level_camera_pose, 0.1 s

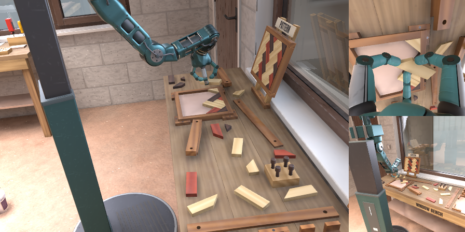R 96 596 1391, 17 98 6, 84 -12 -53, 35, tips 0 -24 135, 24 14 136, -23 14 136. Base. Camera 1479, -5 48 88, 100 10 0
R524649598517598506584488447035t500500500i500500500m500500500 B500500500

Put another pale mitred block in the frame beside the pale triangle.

R521653603504600501579498438021i494497497m506497497
